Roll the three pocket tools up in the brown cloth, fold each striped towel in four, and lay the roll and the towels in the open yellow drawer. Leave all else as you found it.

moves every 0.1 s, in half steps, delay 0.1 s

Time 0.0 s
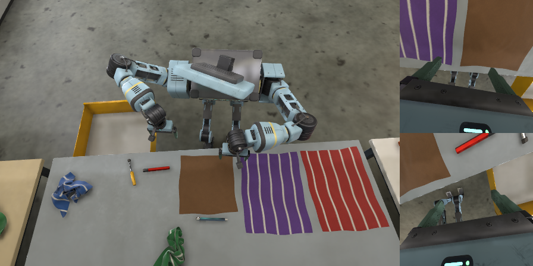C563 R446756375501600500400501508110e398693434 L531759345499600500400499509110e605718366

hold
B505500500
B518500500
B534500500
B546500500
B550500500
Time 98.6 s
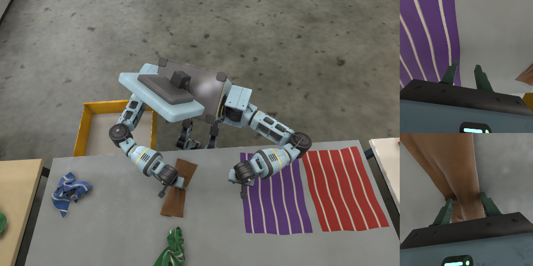C563 R460796320500600500403500525062e396738366 L539776318500600500403500525040e605740353

R499520498498500501500e502510499
R500518500
R500508500
hold
hold
R498500501500500500497
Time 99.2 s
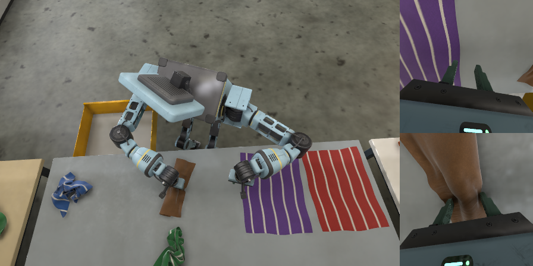C563 R459799320500600500403500525062e396740366 L539776318500600500403500525040e605740353

hold
R498500501
R498500501500500500497
R498500501
R498500501500500500497
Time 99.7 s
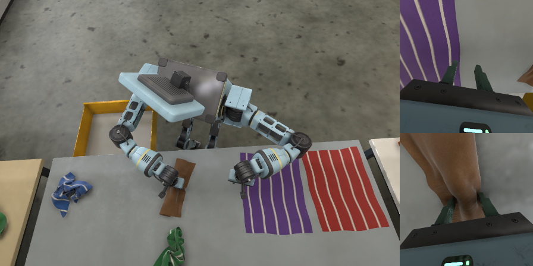C563 R459799321500600500403500525056e395740366 L539776318500600500403500525040e605740353

hold
R500500500500500500497
hold
R500500500500500500497
hold
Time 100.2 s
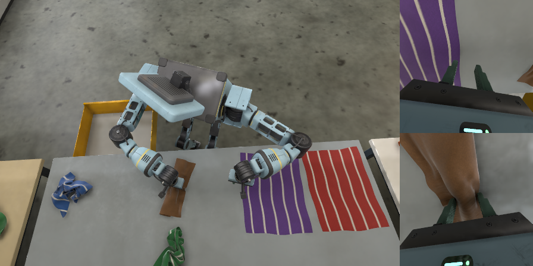C563 R459799321500600500403500525047e395740366 L539776318500600500403500525040e605740353

R500502500500500500497
hold
R500500500500500500497
hold
R500500500500500500497
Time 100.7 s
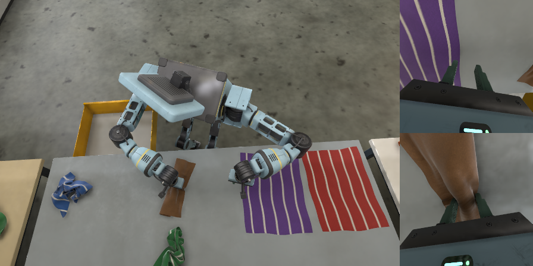C563 R459799321500600500403500525041e395740366 L539776318500600500403500525040e605740353

hold
R500502500500500500497
hold
R500500500500500500497
hold
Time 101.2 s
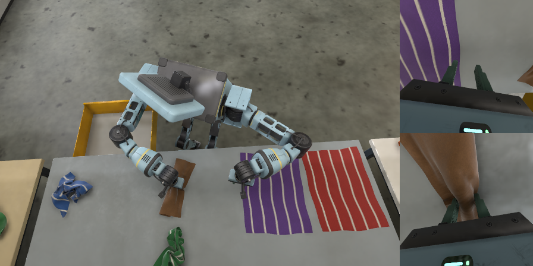C563 R459799321500600500403500525033e395740366 L539776318500600500403500525040e605740353

R500500500500500500497
hold
hold
hold
hold
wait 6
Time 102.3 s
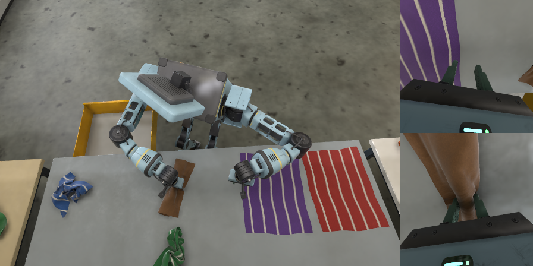C563 R459799321500600500403500525032e395740366 L539776318500600500403500525040e605740353

hold
hold
hold
hold
hold
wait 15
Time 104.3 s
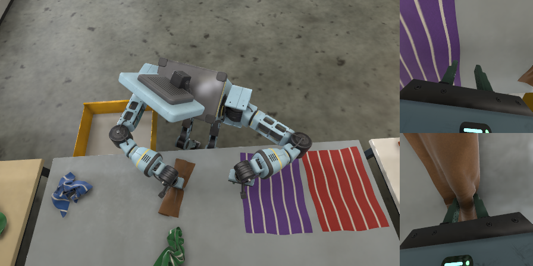C563 R459799321500600500403500525032e395740366 L539776318500600500403500525040e605740353

hold
hold
hold
hold
hold
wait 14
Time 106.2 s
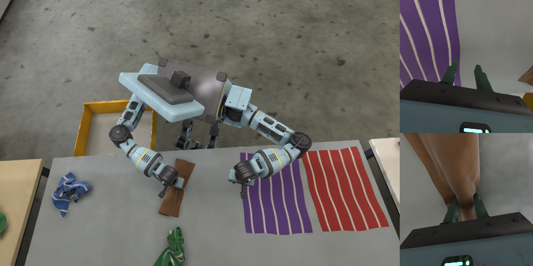C563 R459799321500600500403500525032e395740366 L539776318500600500403500525040e605740353

hold
hold
hold
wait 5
R500500500500500500497
hold
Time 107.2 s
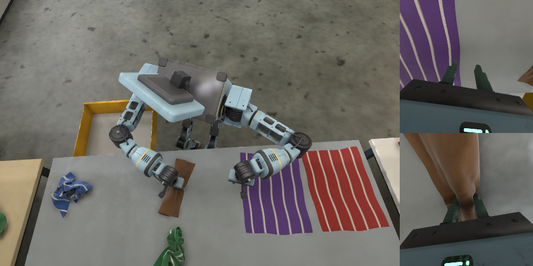C563 R459799321500600500403500525031e395740366 L539776318500600500403500525040e605740353

hold
hold
hold
hold
hold
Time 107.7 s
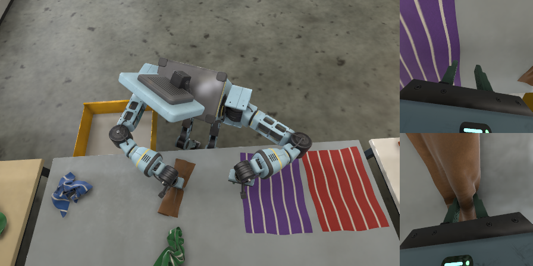C563 R459799321500600500403500525031e395740366 L539776318500600500403500525040e605740353

hold
hold
hold
hold
hold
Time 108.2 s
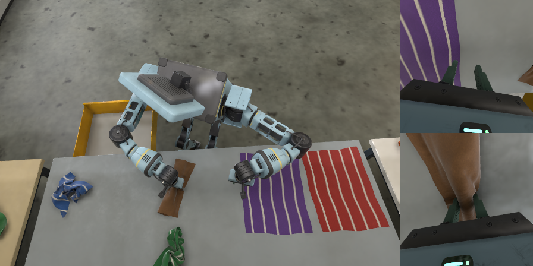C563 R459799321500600500403500525031e395740366 L539776318500600500403500525040e605740353

hold
hold
hold
hold
R500494500
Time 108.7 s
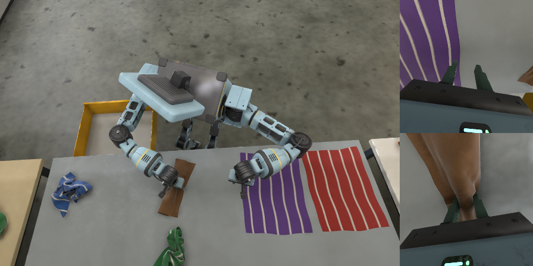C563 R459799321500600500403500525031e395740366 L539776318500600500403500525040e605740353

R500486500
R502474499
R502468499
R500462500
R500458500
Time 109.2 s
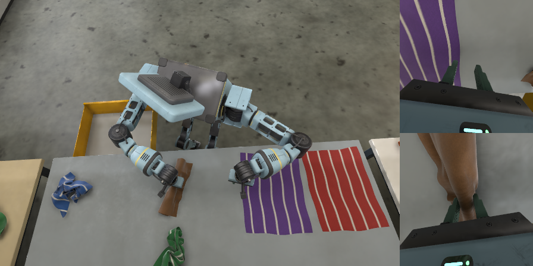C563 R459792321500600500403500525030e395737366 L539776318500600500403500525040e605740353

R500458500
R500460500
R502462499
R500466500
R500472500e503482501
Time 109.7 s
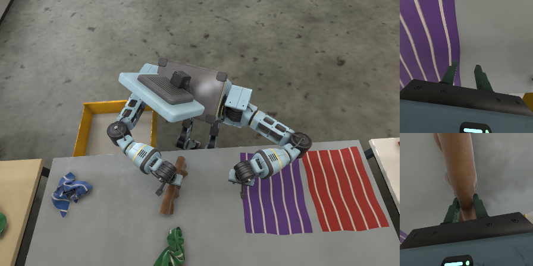C563 R459782321499600500403499525030e396732367 L539776318500600500403500525040e605740353

R500478500e499484503 Le501502502
R500488500502500499500e499490503
hold
hold
R500500500500500500497
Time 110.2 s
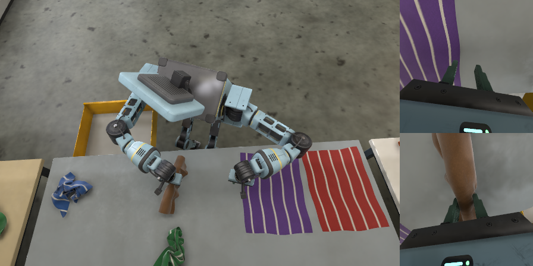C563 R459779321500600500403500525029e396729367 L538776318500600500403500525040e605740353

hold
R500500500500500500497
hold
R500500500500500500497
hold
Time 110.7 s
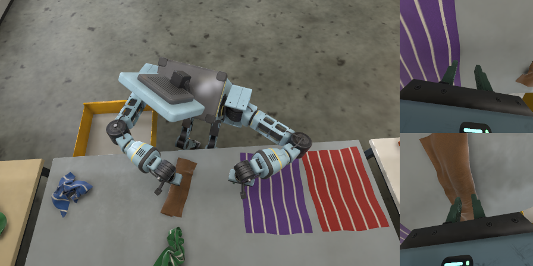C563 R459779321500600500403500525021e396729367 L539776318500600500403500525040e605740353

R500500500500500500497
hold
R500500500500500500497
hold
R500500500500500500497
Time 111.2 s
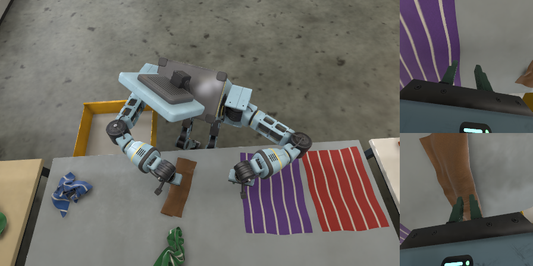C563 R459779321500600500403500525015e396729367 L539776318500600500403500525040e605740353

hold
R500500500500500500497
hold
R500500500500500500497
hold
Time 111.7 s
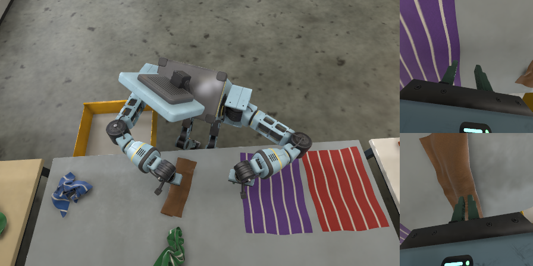C563 R459779321500600500403500525001e396729367 L539776318500600500403500525040e605740353

R500502500500500500523
R502504499
R503504501500498500538
R504506500
R504508500500496500533
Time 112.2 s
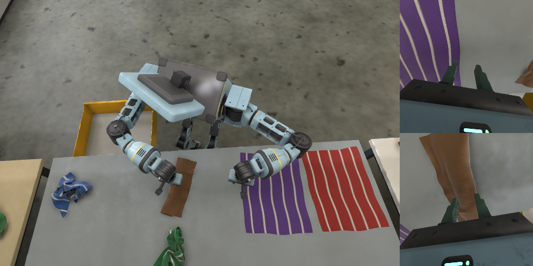C563 R459780321500600500403500524047e396730367 L539776318500600500403500525040e605740353

R506510499
R507510500498498501533
R507512500498498501500
R506514501500498500500
R506520501
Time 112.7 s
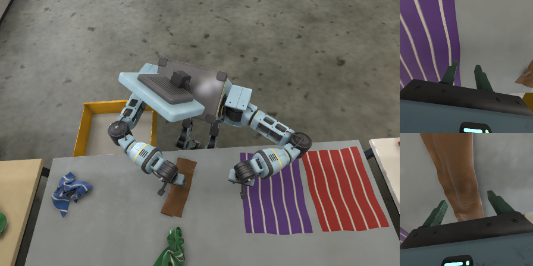C563 R461783321500600500402500522094e397731366 L539776318500600500403500525040e605740353

R507526503
R507530503
R506530501
R503530501
R500528500
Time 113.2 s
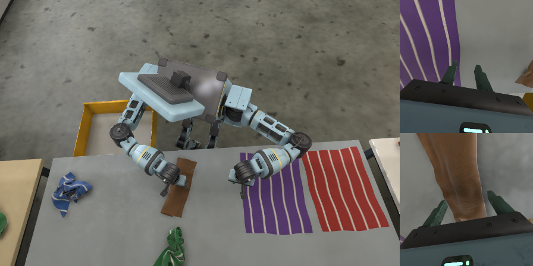C563 R462791321500600500402500522094e398736366 L539776318500600500403500525040e605740353

R498528501
R498528501
R500526500
R500522500
R500516500e500500500
